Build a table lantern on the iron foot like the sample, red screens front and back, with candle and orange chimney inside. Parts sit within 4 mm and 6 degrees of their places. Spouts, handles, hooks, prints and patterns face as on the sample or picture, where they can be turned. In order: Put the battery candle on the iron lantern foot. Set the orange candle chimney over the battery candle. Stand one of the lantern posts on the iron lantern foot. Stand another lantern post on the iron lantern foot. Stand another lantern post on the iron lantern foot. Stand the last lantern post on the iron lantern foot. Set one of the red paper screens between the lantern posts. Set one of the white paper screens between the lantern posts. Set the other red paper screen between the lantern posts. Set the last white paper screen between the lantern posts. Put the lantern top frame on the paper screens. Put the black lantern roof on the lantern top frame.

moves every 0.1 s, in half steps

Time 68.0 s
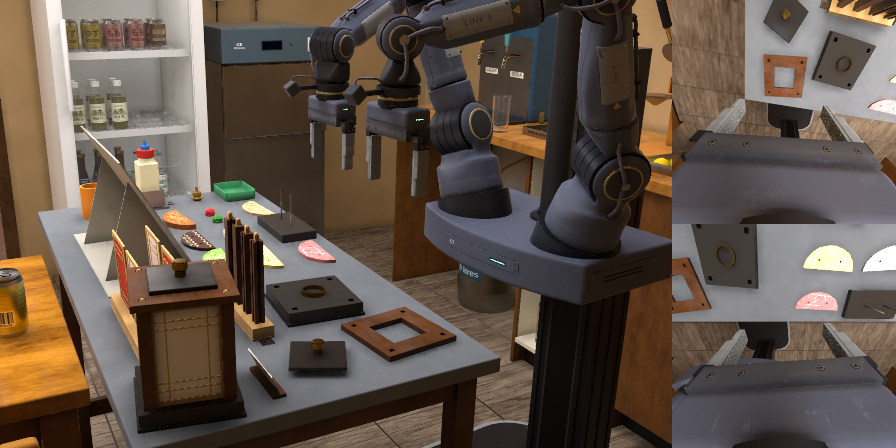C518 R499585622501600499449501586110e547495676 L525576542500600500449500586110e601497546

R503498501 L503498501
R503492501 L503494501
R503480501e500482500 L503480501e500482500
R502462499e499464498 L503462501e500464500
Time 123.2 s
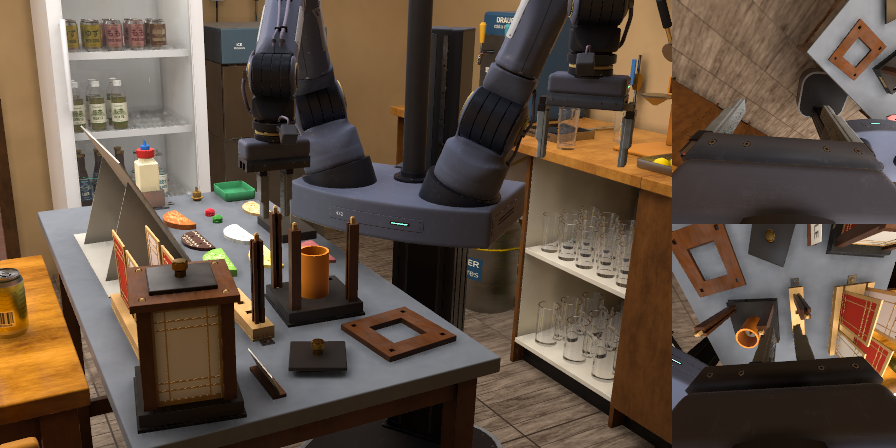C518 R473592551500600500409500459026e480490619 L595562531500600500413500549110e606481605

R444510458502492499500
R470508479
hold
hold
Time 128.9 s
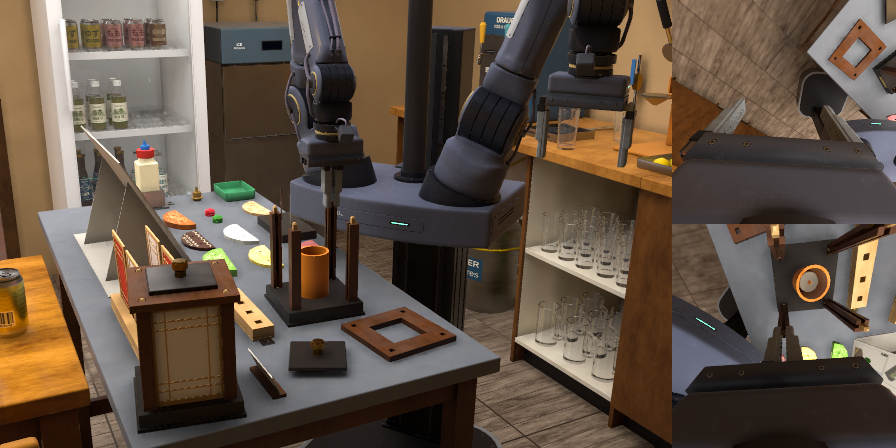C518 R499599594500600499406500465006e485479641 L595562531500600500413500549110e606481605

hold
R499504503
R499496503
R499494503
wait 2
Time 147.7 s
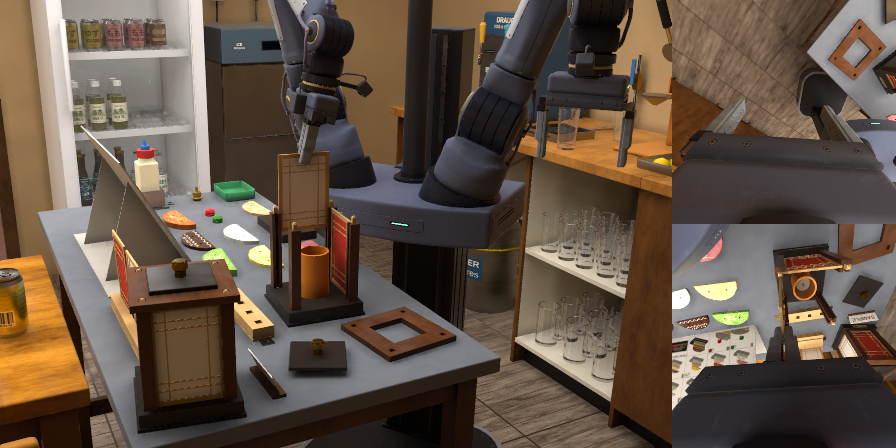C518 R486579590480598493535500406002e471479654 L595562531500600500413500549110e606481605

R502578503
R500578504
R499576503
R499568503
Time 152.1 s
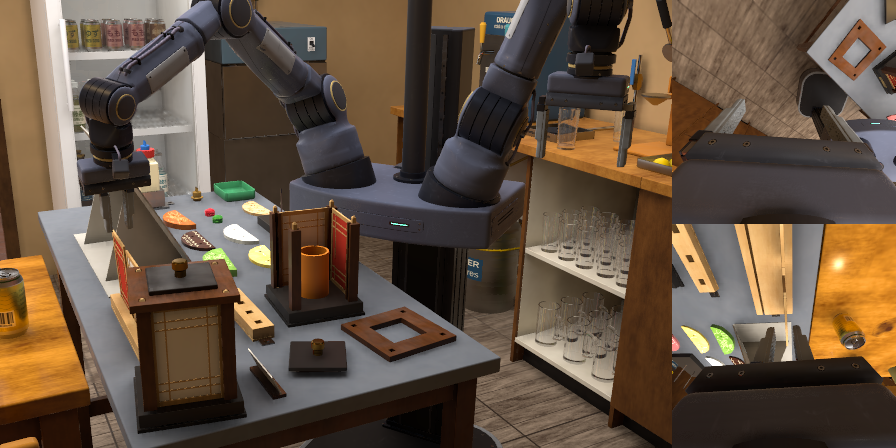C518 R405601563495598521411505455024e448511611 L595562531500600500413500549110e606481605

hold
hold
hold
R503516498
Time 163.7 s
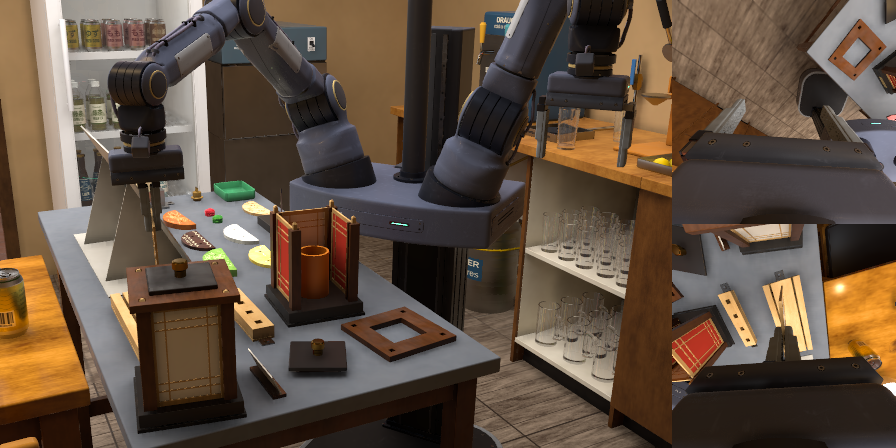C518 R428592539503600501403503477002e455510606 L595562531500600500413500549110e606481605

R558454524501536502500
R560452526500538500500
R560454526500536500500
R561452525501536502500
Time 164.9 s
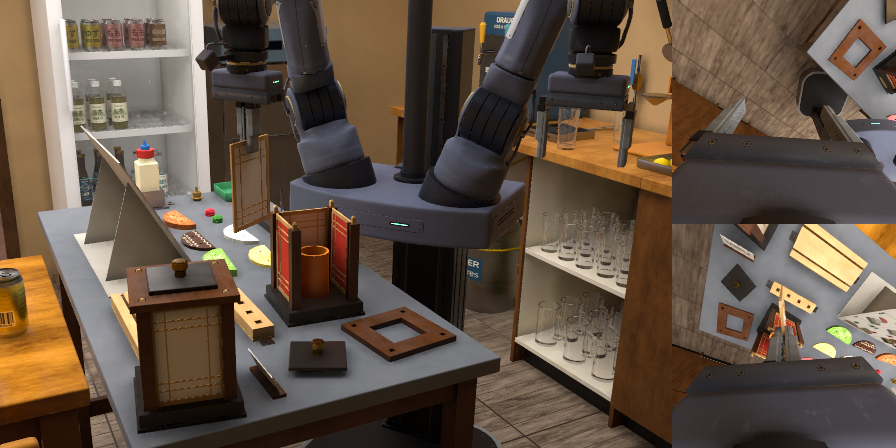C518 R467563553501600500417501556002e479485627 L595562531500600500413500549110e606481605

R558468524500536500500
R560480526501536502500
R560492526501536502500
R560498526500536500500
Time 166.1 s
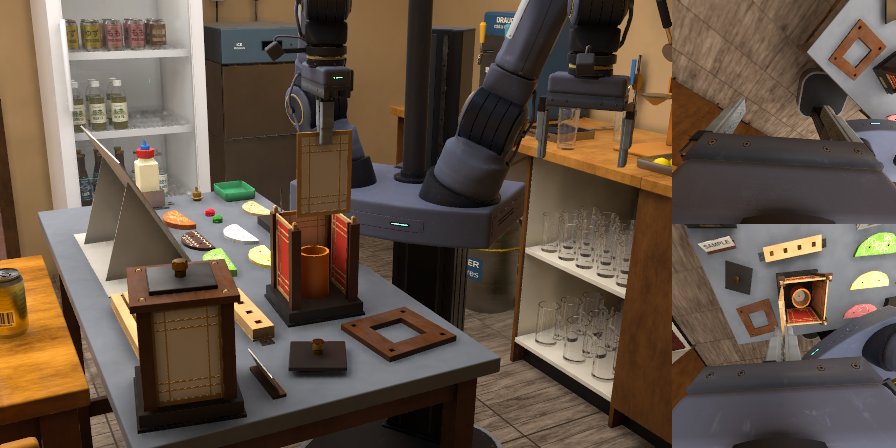C518 R496562564500600501465499594002e494480638 L595562531500600500413500549110e606481605

hold
R504494507499502498500
R511492510
R508504509499502498500
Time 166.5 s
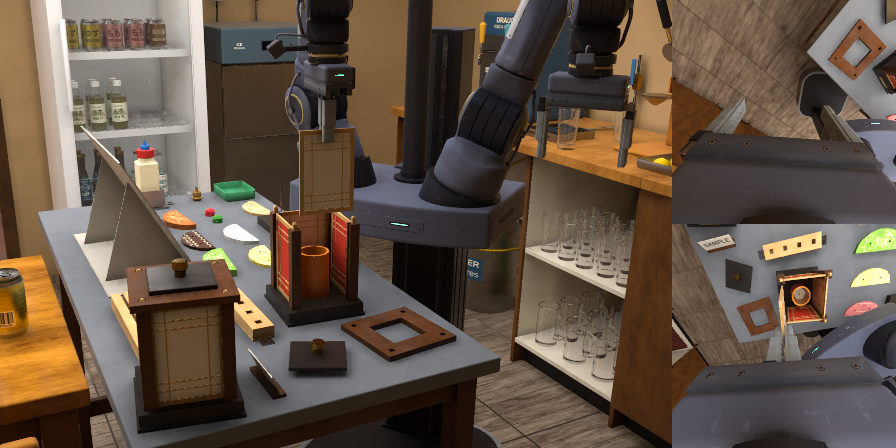C518 R497562564501600500466500594002e494480639 L595562531500600500413500549110e606481605

R504518507
R500516504
R499506503
R499500503
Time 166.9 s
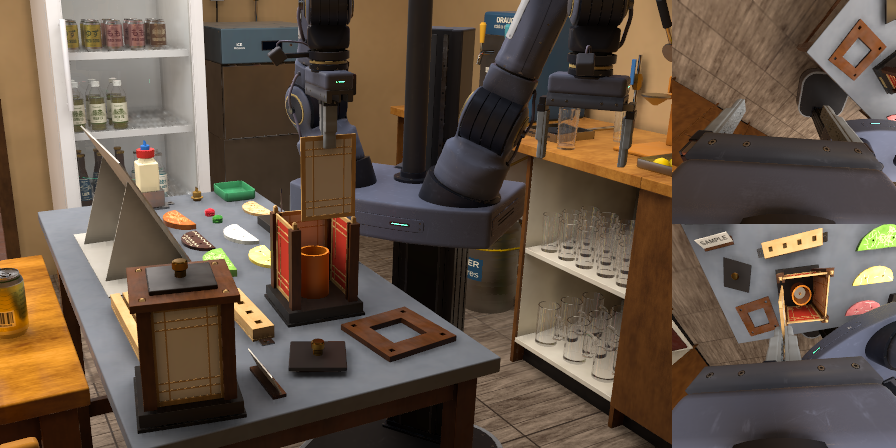C518 R498564565501600500466500594002e494480639 L595562531500600500413500549110e606481605

hold
hold
R501508502500502496500
R502516503
R499524503501502497500
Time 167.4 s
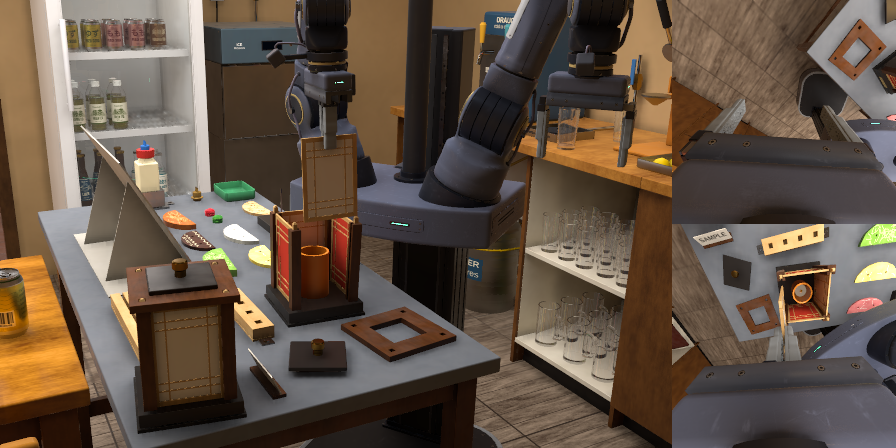C518 R498565565504600500467501594002e493480638 L595562531500600500413500549110e606481605

R500530504
R502534503
R505542504
R507564507500500500500
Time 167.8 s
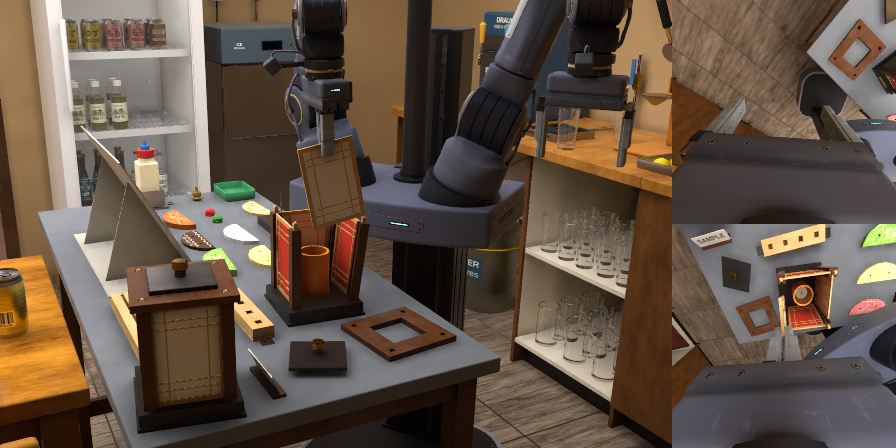C518 R497568564504600500468501595003e494481637 L594562531500600500413500549110e606481605

R510584508
R507592507
R505592504e524518460
R509594506498500501500
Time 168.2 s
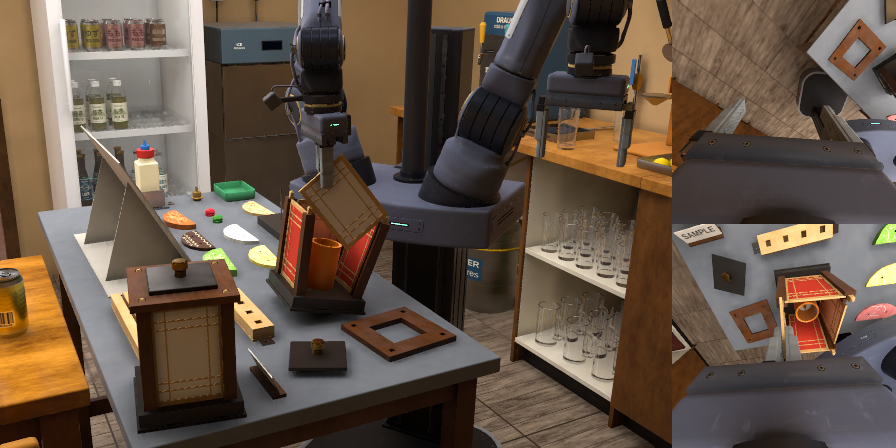C518 R496584564504600500467501594003e495483630 L594562531500600500413500549110e606481605

R513598508
R512600511
R511594510
R503498501499500503500
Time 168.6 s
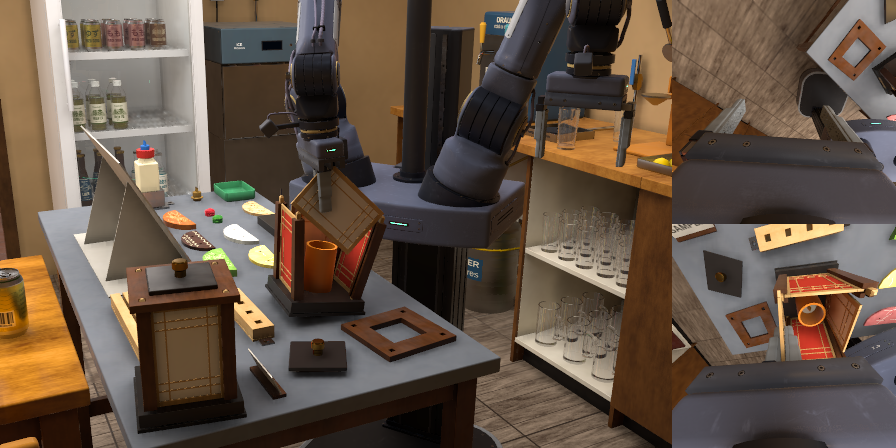C518 R496592563508600500467503594003e495485625 L594562531500600500413500549110e606481605

hold
hold
R510510508500500500500
hold
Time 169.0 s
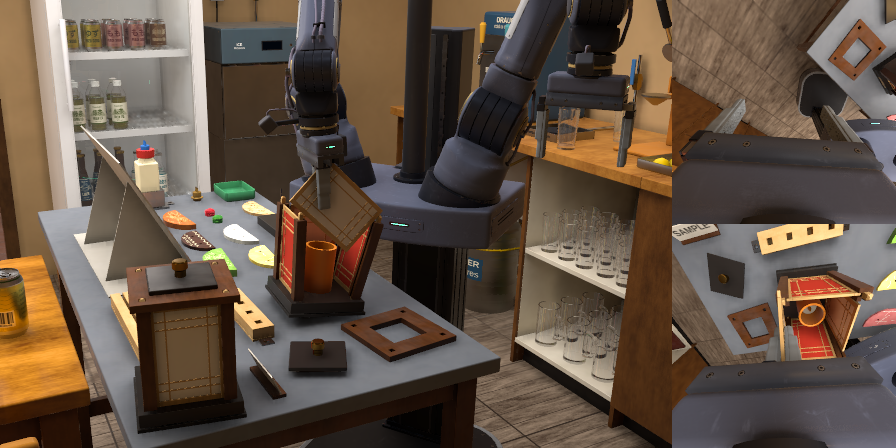C518 R495591563507600499467503594003e495485626 L595562531500600500413500549110e606481605

R509508506
R509506506
R506504506
hold
R506502506
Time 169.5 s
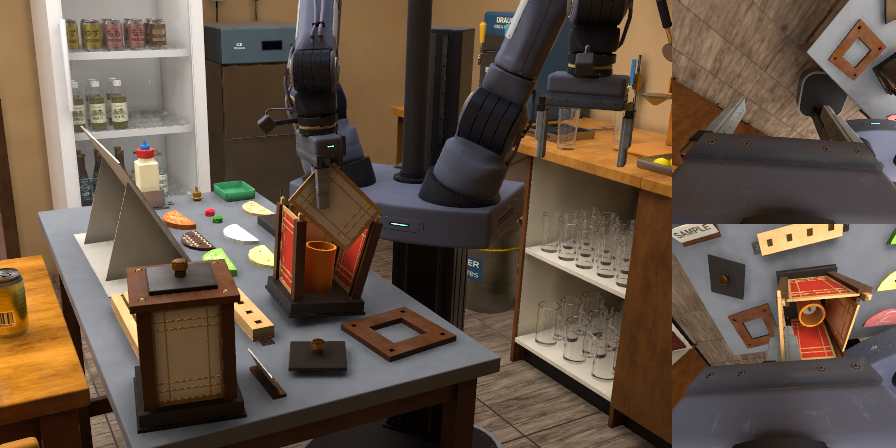C518 R495591563506600499467503594003e494485626 L595562531500600500413500549110e606481605

R506502506
R505502504
R505502504
R505502504
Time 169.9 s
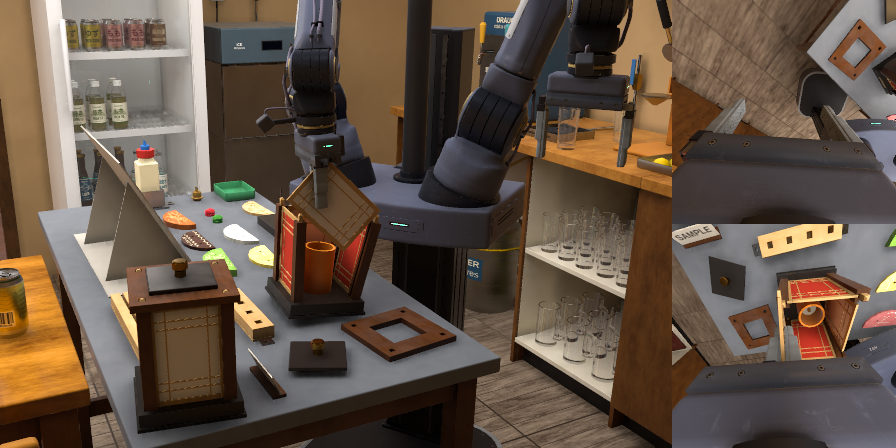C518 R494590562506600499467503594003e494485626 L595562531500600500413500549110e606481605

R506502506
hold
hold
R509498506
R506494506
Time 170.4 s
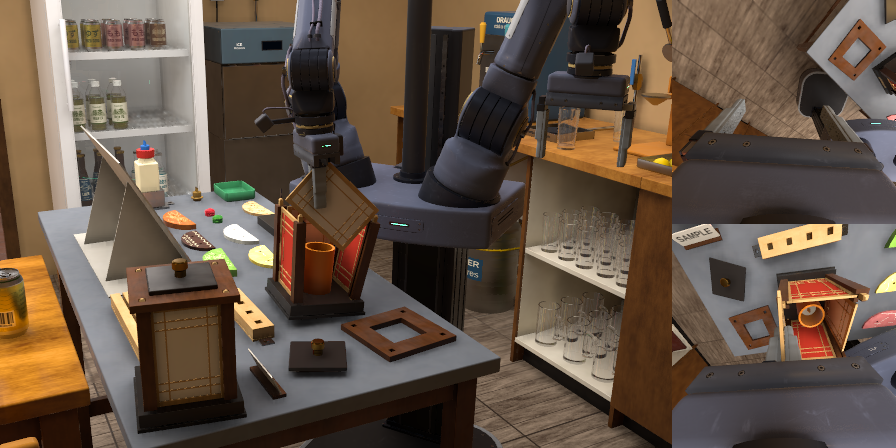C518 R494590562506600499467503594003e494485626 L595562531500600500413500549110e606481605

R505492504
R502494503
R505494504
R505494504
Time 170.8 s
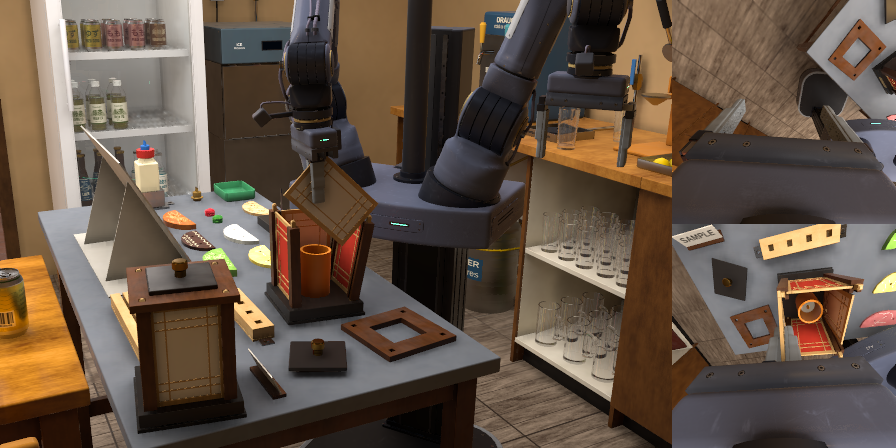C518 R493587562507600499467503594003e493485627 L595562531500600500413500549110e606481605

R503496505
R506494506
R505492504
R501492502
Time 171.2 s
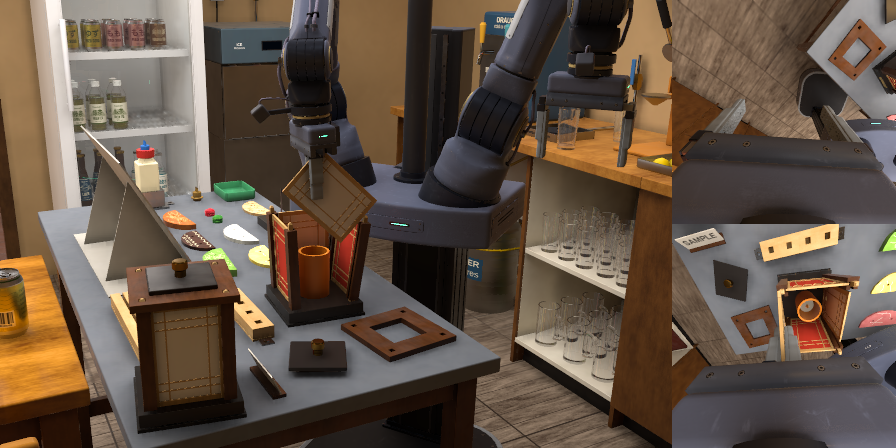C518 R492586562506600499467503594003e493484628 L595562531500600500413500549110e606481605

R498492501
R497492502
R497490502
R497488502
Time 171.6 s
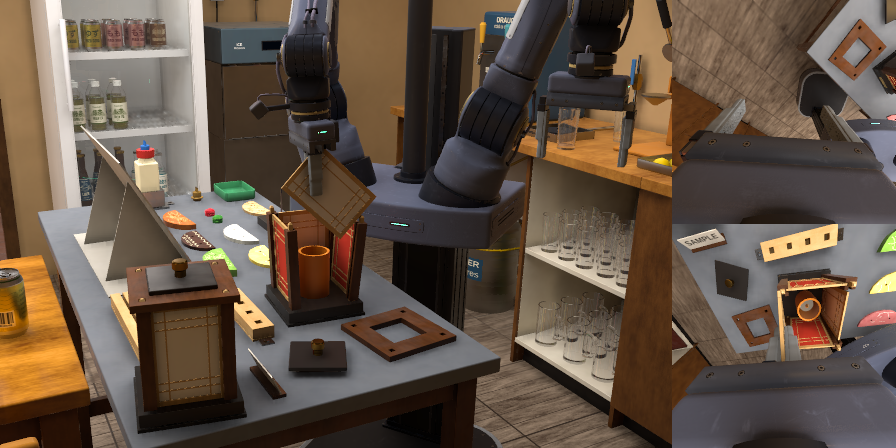C518 R492584562507600500466503594003e492484628 L595562531500600500413500549110e606481605

R496490500
R493488500
R490478499
R490468499
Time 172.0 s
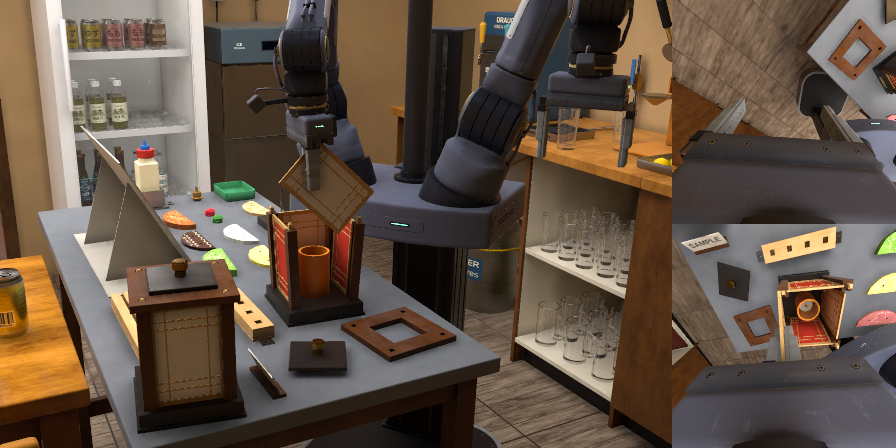C518 R491581561507600500466503594003e492483629 L595562531500600500413500549110e606481605

R490458499
R490452499
R490450499
R490454499
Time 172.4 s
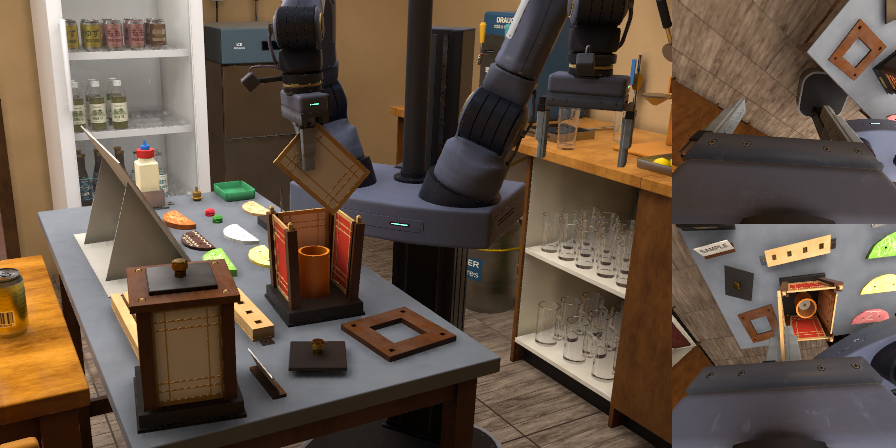C518 R489572560507600499466503594003e490482633 L595562531500600500413500549110e606481605

R493472500
hold
hold
hold
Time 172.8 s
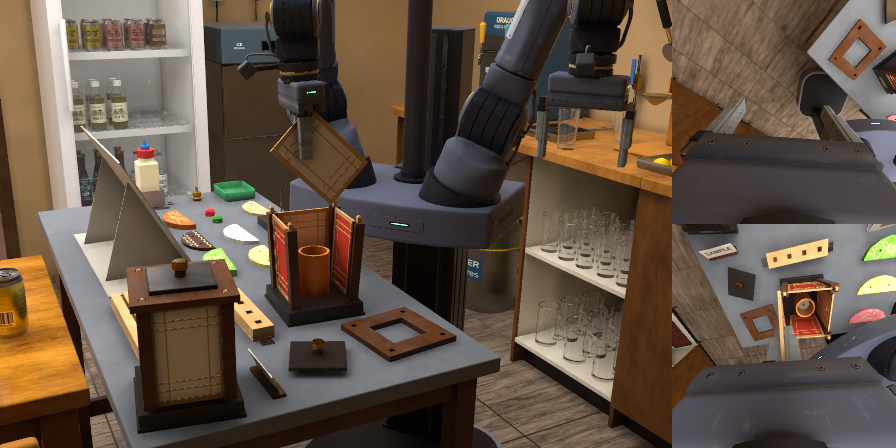C518 R488568560507600500466503594003e490482633 L595562531500600500413500549110e606481605

R490488499497492499500
R482480495492484498500
R473488491488476496500
R466500488485470495500
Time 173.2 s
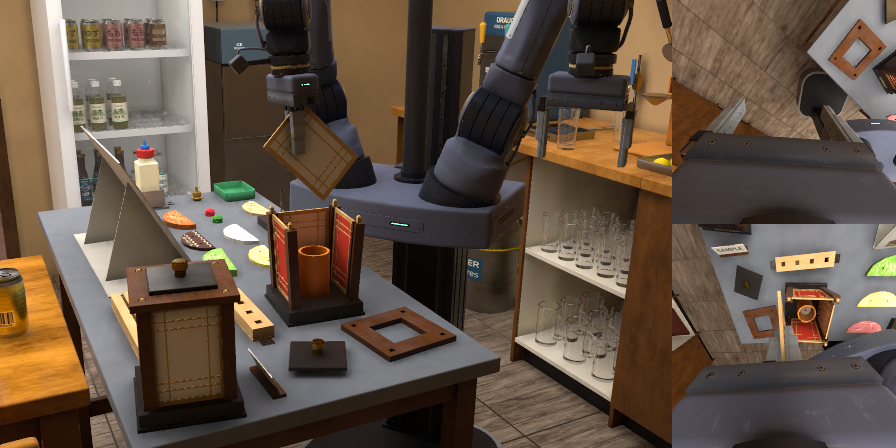C518 R484566558509599494454509588003e486481635 L595562531500600500413500549110e606481605

R462506486483466496500
R461506485482466498500
R462506486482466498500
R464506485483466499500
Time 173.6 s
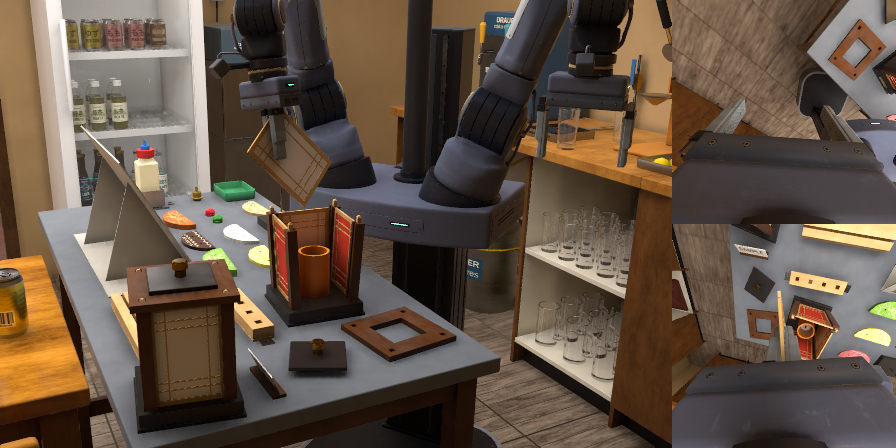C518 R476568555513598484434520572003e479482636 L595562531500600500413500549110e606481605

R464506485481468500500
R462508486481468500500
R462516486479468501500
R462524486481468503500
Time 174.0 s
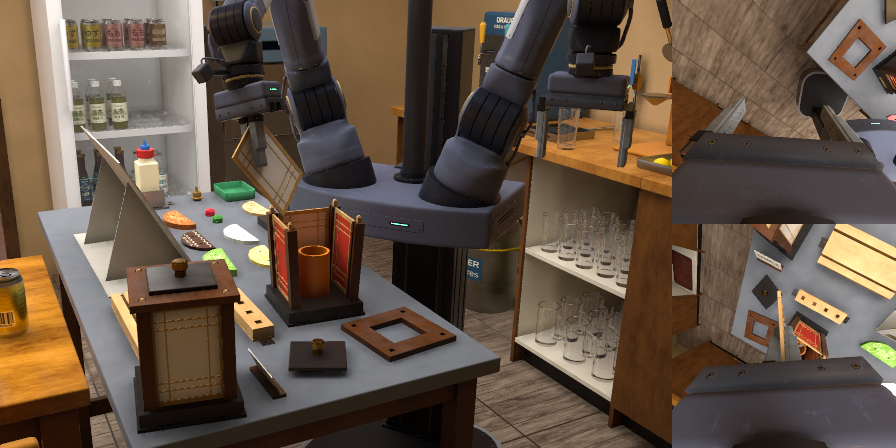C518 R468571551517595474419528551003e473483637 L595562531500600500413500549110e606481605

R465534487481468503500
R465542487479468504500
R464546485480468506500
R465548487480468506500
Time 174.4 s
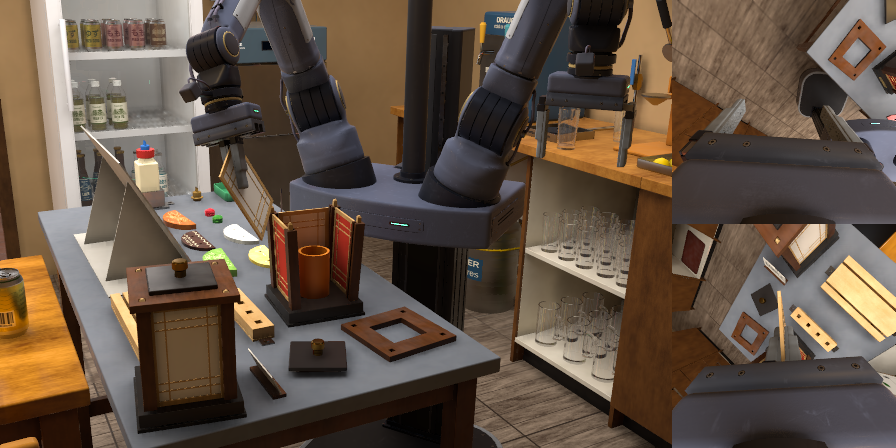C518 R460580547521591465409531526003e465486634 L595562531500600500413500549110e606481605

R465548487478470507500
R464546485478470507500
R464548485478470510500
R462548486478470510500
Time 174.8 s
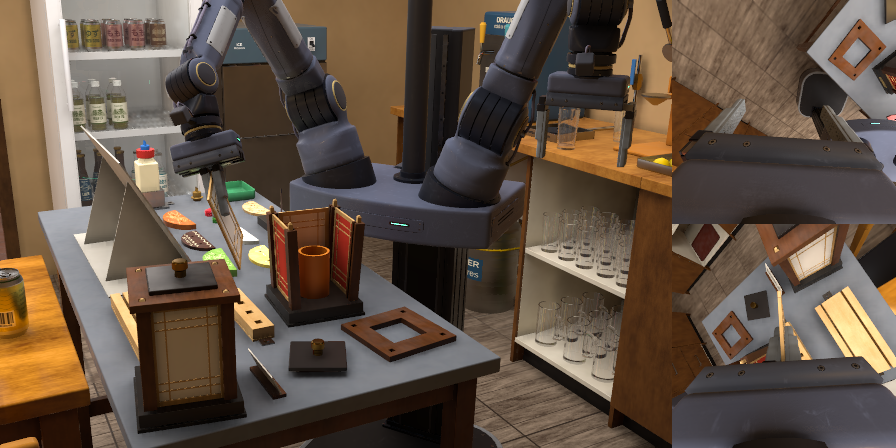C518 R453590544524587456404527501003e454492631 L595562531500600500413500549110e606481605

R464548488478470510500
R464546485476470511500
R464546485476472511500
R464544485476474511500
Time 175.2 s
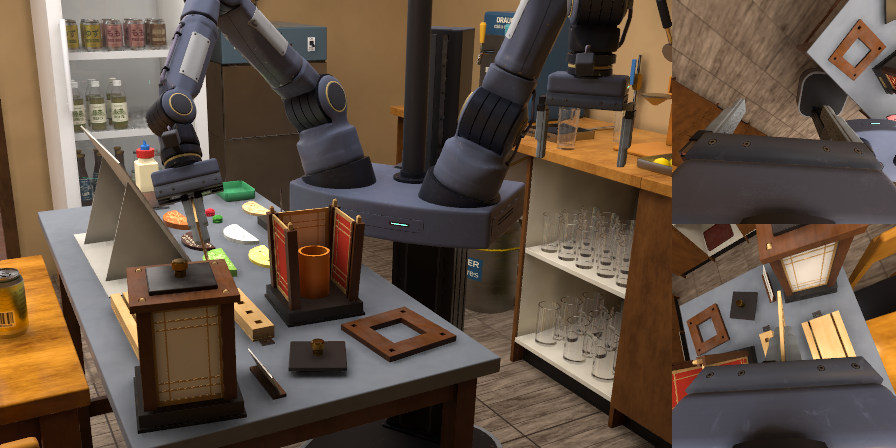C518 R445601541528581448404518477003e441501630 L595562531500600500413500549110e606481605

R462548486475474514500
R465546487475474514500
R471540488479478511500e450558504
R476530492482482509500
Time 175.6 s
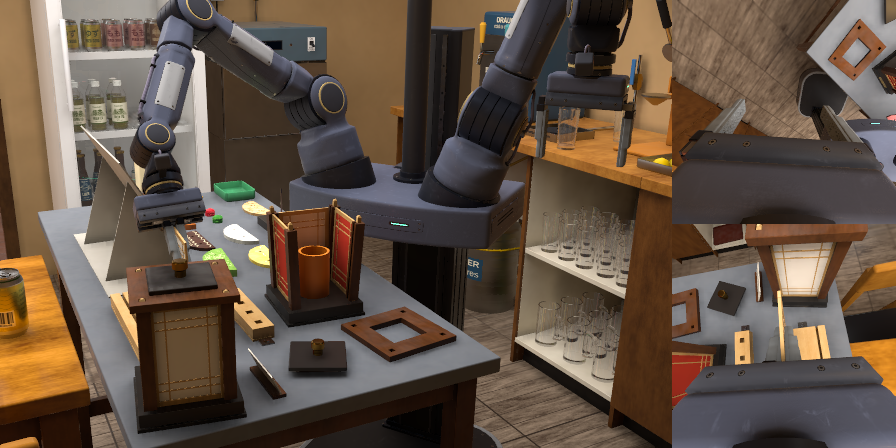C518 R438610537530574440409504459003e428514632 L594562531500600500413500549110e606481605

R488516496490490507500
hold
hold
hold
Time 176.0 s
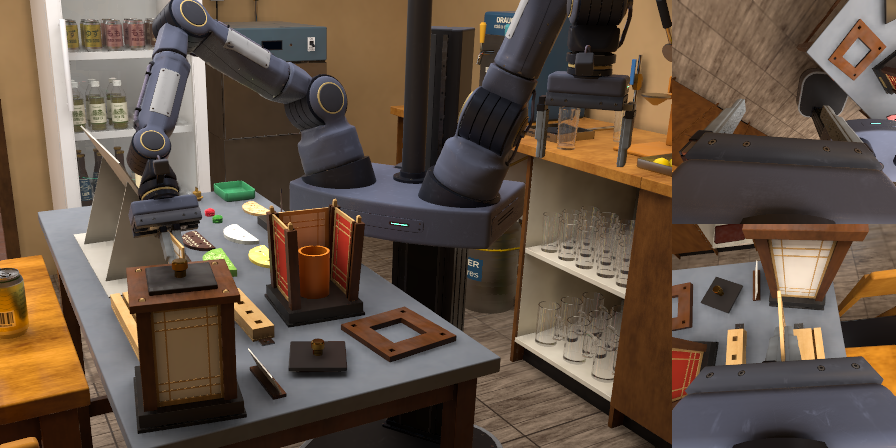C518 R436612537530573439410501456003e426518632 L595562531500600500413500549110e606481605

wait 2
R498506501
R496512500
R497510499
hold
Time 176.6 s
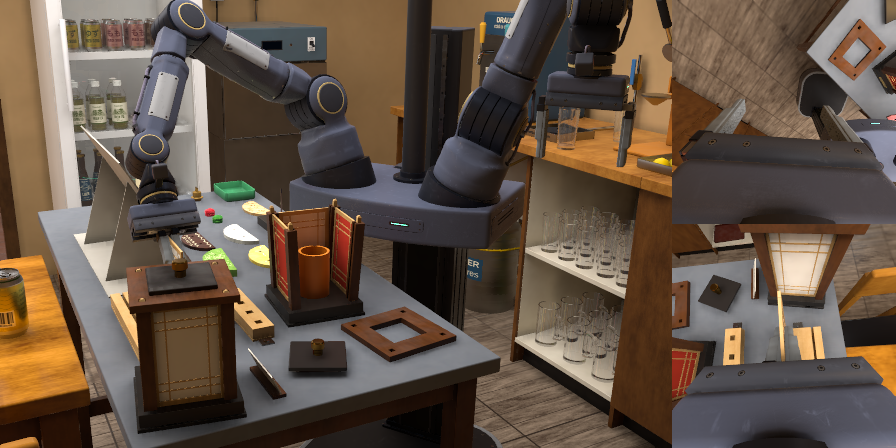C518 R436614537531573439410501456003e425519632 L594562531500600500413500549110e606481605

hold
hold
R498504501
R498512501
R500516500
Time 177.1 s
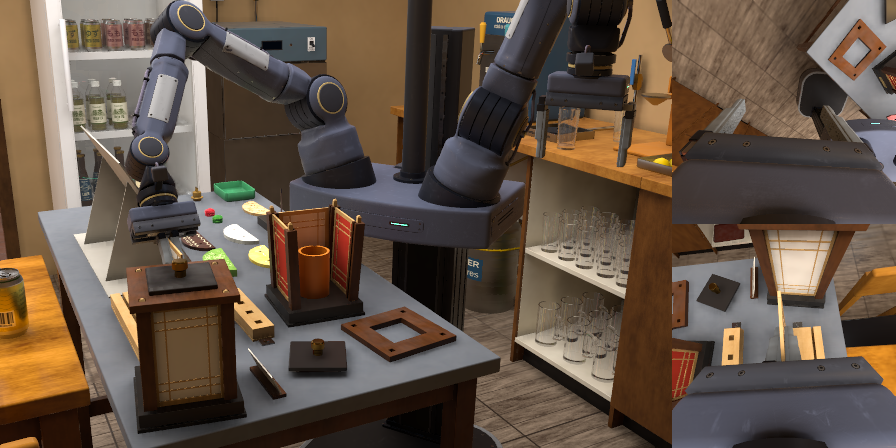C518 R436615537531573439410501456003e424520631 L595562531500600500413500549110e606481605

R501514502
R499514503
R501514502
R501508502
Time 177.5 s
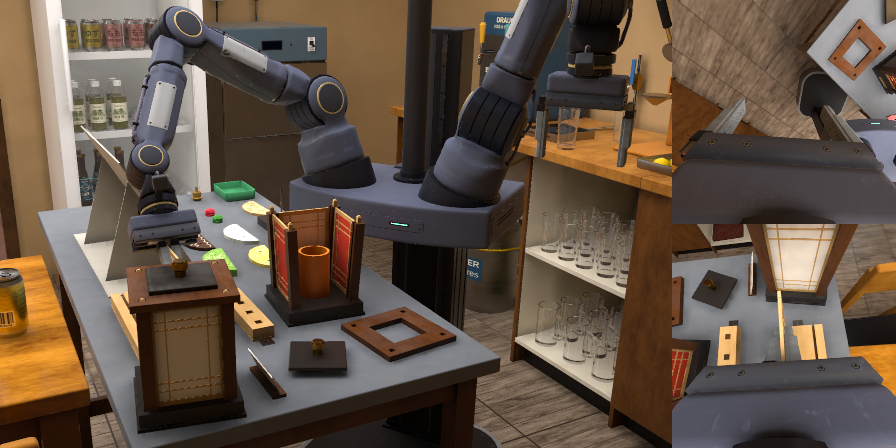C518 R436619537530573439410501456003e423523630 L595562531500600500413500549110e606481605

hold
hold
R501498502500500500523
hold
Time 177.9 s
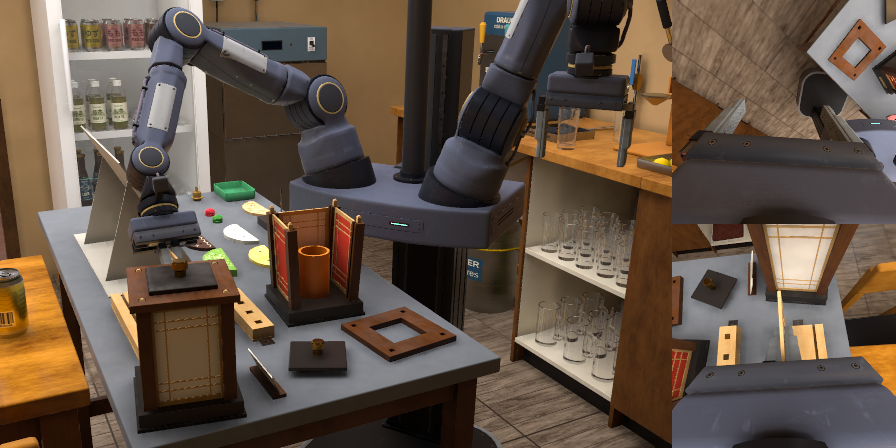C518 R436619537530573439410501456003e423523631 L595562531500600500413500549110e606481605

hold
hold
R501500502
hold
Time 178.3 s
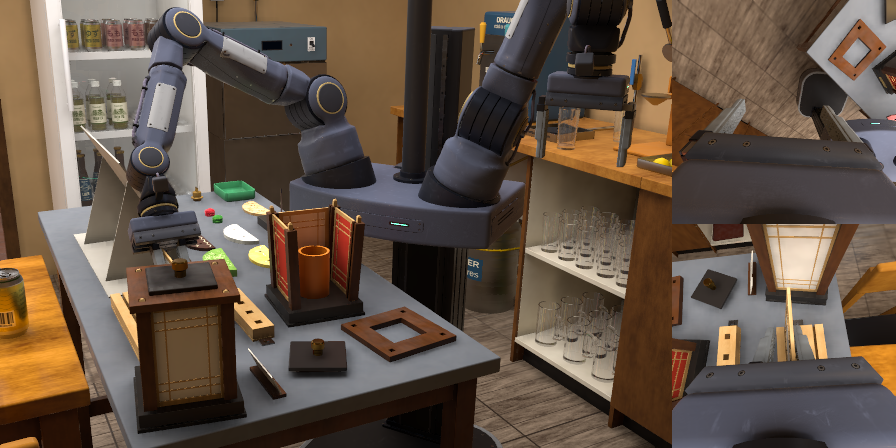C518 R436619537530573439410501456026e423523630 L595562531500600500413500549110e606481605

hold
hold
R501472502
R501442502
R501414502
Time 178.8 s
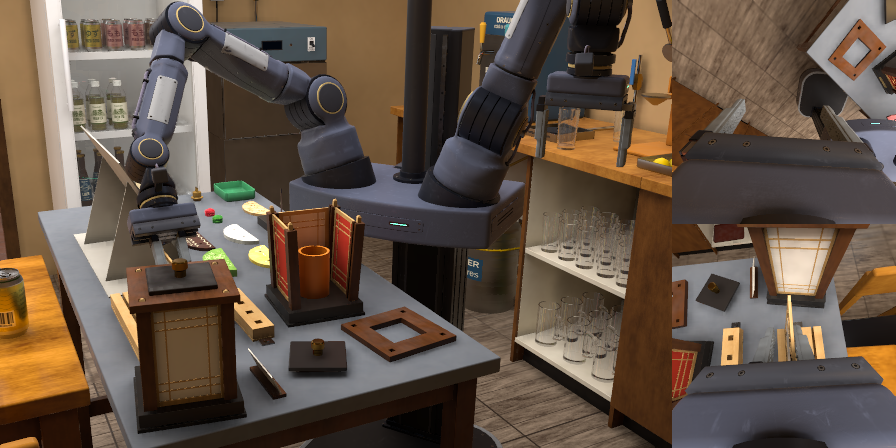C518 R436613537531573439410501456026e425519632 L594562531500600500413500549110e606481605

R508406505504500502500
R533422517516500506500
R559448529525502510500
R573468536530502514500
